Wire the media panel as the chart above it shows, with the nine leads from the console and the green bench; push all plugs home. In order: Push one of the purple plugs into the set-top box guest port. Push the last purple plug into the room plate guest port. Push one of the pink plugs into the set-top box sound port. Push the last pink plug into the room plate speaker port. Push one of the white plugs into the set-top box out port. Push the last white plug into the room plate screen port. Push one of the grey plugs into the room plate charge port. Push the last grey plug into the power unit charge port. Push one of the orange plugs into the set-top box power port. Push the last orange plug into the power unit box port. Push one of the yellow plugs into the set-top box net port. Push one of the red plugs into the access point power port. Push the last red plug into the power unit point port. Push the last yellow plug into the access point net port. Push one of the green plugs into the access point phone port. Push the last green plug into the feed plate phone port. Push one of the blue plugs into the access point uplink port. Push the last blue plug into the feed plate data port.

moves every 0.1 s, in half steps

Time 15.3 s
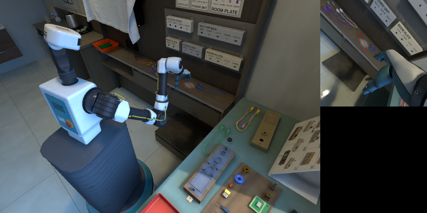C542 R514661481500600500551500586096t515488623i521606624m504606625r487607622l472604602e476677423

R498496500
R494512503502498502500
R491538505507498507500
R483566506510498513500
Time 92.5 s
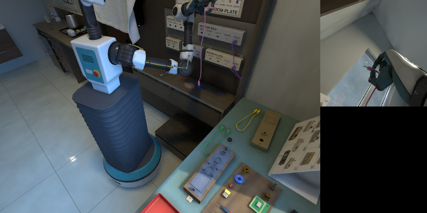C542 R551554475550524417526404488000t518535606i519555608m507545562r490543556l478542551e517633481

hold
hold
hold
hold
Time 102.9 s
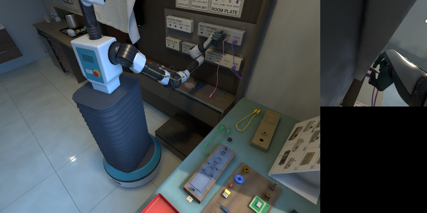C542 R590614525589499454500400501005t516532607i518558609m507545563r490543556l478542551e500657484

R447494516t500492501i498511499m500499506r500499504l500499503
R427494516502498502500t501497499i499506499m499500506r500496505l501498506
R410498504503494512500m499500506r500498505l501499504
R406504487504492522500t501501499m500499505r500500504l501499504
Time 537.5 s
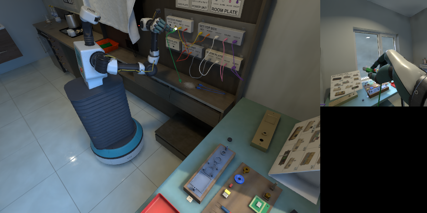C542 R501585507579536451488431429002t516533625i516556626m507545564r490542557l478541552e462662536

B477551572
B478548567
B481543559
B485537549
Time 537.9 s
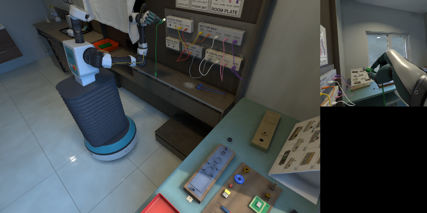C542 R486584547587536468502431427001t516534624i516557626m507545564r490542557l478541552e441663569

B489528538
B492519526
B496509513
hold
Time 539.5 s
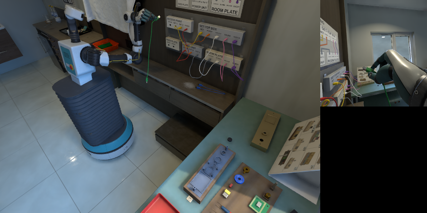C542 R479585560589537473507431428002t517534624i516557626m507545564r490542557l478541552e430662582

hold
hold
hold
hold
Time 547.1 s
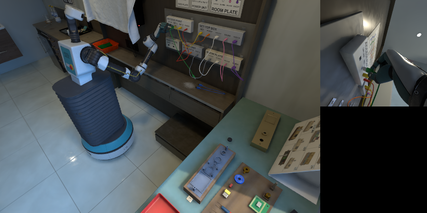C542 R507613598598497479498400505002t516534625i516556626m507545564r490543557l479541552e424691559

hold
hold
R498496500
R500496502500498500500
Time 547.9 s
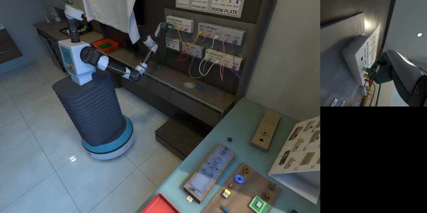C542 R508613599598497480498400505002t516534625i516556626m507545564r490543557l479541552e424690559

R500496504
hold
hold
Rt501509497i502490496
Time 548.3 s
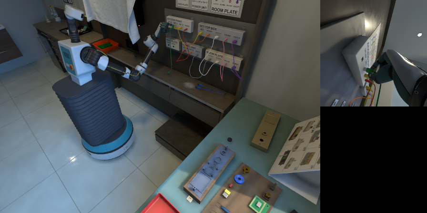C542 R509613599598497480498400505002t516534625i516556626m507545564r490543557l479541552e424690559

Rt501511497i502489496r500500499
Rt501513496i502487495m500500499
Rt501514496i502486495
Rt501516495i503485494l500500499
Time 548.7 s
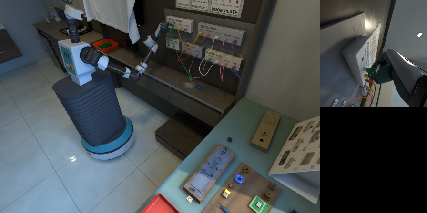C542 R509613599598497480498400505001t516534624i516556626m507545563r490543557l479541551e424690559

Ri503484493
hold
hold
Rt501511497i502489496
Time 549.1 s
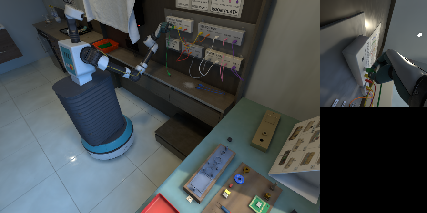C542 R509614599598497480498400505001t516534624i516556625m507545563r490543556l478541551e424690559

Rt501512496i502488496
Rt501514496i502486495
Rt502515495i503484494
Rt502516495
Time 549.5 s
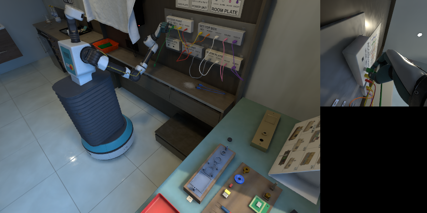C542 R509613599598497480498400505001t516534624i516556626m507545563r490543556l478541551e424690559

hold
hold
hold
hold
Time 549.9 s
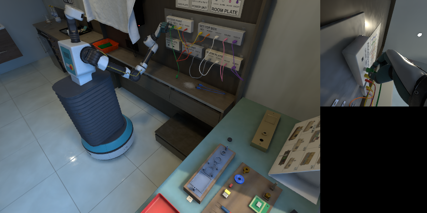C542 R509613599598497480498400505001t516535624i517556626m507545563r490543556l478541551e424690559

hold
hold
hold
hold
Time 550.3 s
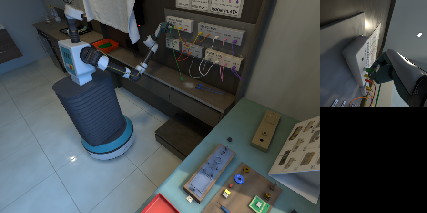C542 R509613599598497480498400505001t516535624i517556626m507545563r490543556l478541551e424690559

hold
hold
hold
hold
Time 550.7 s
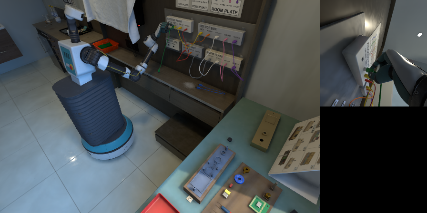C542 R509613599598497480498400505001t516535624i517556626m507545563r490543556l478541551e424690559

hold
hold
hold
hold
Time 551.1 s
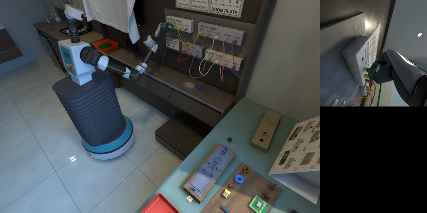C542 R509613599598497480498400505001t516535624i517556626m507545563r490543556l478541551e424690559

Rt503515494i502483493
hold
hold
hold
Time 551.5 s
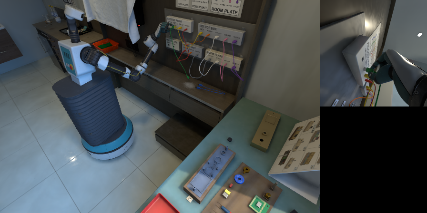C542 R509613599598497480498400505001t517534624i517556626m507545563r490543556l478541551e424690559

hold
hold
hold
hold
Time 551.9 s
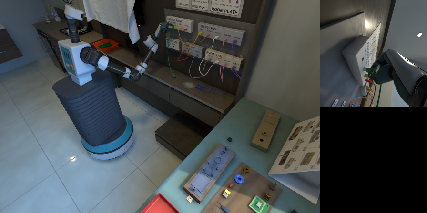C542 R509613599598497480498400505001t517534624i517556626m507545563r490543556l478541551e424690559

hold
hold
hold
hold
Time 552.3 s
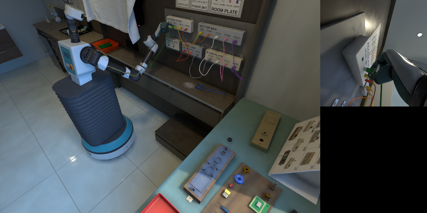C542 R509613599598497480498400505001t517534624i517556626m507545563r490543556l478541551e424690559

hold
hold
hold
hold
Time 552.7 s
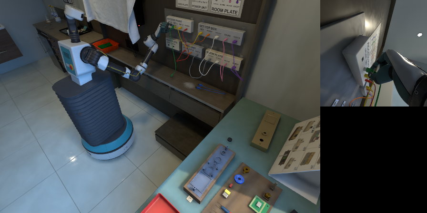C542 R509613599598497480498400505001t517534624i517556626m507545563r490543556l478541551e424690559

hold
hold
hold
hold
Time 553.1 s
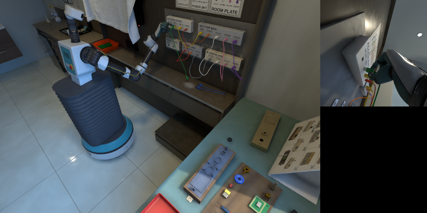C542 R509613599598497480498400505001t517534624i517556626m507545563r490543556l478541551e424690559

Rt503525490i504475488m500500501l500500501
R502498504t505536482i507465479
R507502507t505537481i507464478
R512504513m500500499
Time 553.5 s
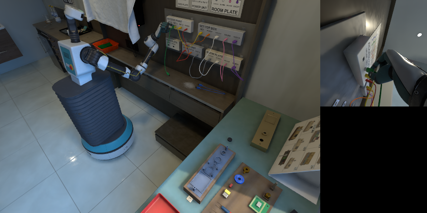C542 R509614600598497479498400505000t517535624i516556626m507545564r490543556l478541551e424690560

R514506515i508464478
R514508515l500501500
R516510516500498500500
R516510514
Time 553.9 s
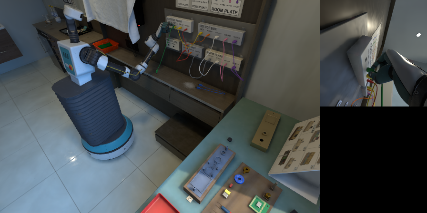C542 R510614601598496479497400504000t516536623i516556626m507545563r490543556l478542551e424689561

hold
hold
Rt506534483
hold
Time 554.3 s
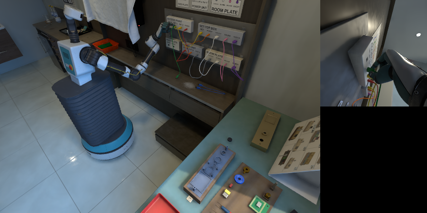C542 R511614601598496479496400504000t516537623i516557626m507545563r490543556l478542551e425689561

hold
hold
hold
hold
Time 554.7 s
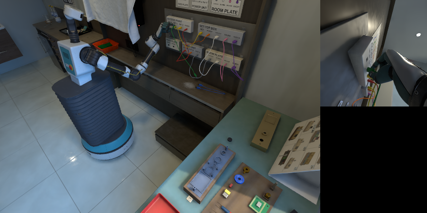C542 R511614601598496479497400504000t515537623i516557626m507545563r490543556l478542551e425689561

hold
hold
hold
hold
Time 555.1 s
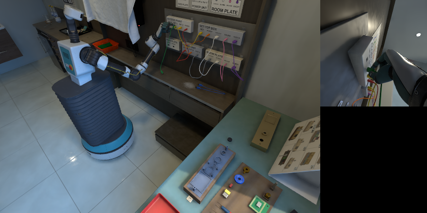C542 R511614601598496479497400504000t515537623i516557626m507545563r490543556l478542551e425689561

hold
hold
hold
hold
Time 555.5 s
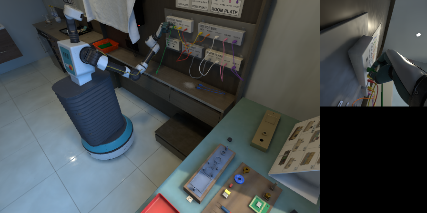C542 R511614601598496479497400504000t515537623i516557626m507545563r490543556l478542551e425689561

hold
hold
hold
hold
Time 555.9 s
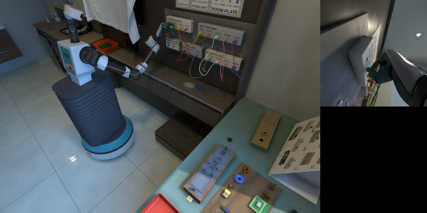C542 R511614601598496479497400504000t515537623i516557626m507545563r490543556l478542551e425689561

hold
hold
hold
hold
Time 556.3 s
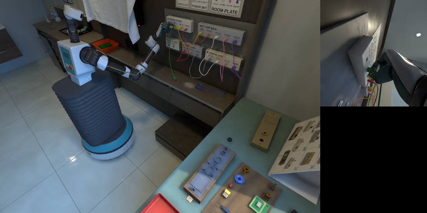C542 R511614601598496479497400504000t515537623i516557626m507545563r490543556l478542551e425689561

Rt507533483i509462477
hold
hold
hold
